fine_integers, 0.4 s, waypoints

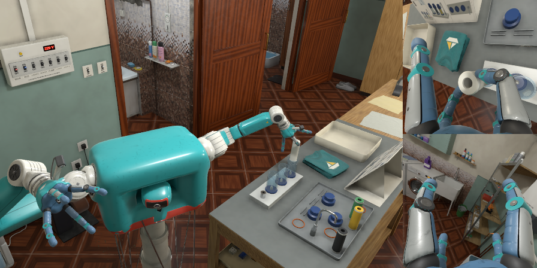R 413 -291 1447, 90 44 -7, 39 -86 -33, 126, tips 0 -73 123, 72 0 123, 0 72 123, -72 0 123. L -61 820 1071, 21 58 -79, 94 -34 0, 31, tips 0 20 122, 86 0 117, 0 -24 122, -85 0 118. Base. Camera 1012 -295 1996, -76 39 -52, 45 89 2
41251,-29142,144664,-19756,-1159,-17010,12610,0,-7256,12322,7239,0,12327,0,7241,12326,-7238,0,12327,-6075,81952,107060,-21750,-15276,-7521,3098,0,2049,12247,8561,0,11713,0,-2388,12234,-8482,0,11767,0,0,0

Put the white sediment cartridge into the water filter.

41254,-29142,144659,-19755,-1160,-17011,12610,0,-7253,12323,7235,0,12329,0,7235,12329,-7235,0,12329,-6086,81899,101510,-21750,-15278,-7518,1622,0,453,11425,8556,0,11725,0,-6,11013,-8539,0,11758,2,3,-5
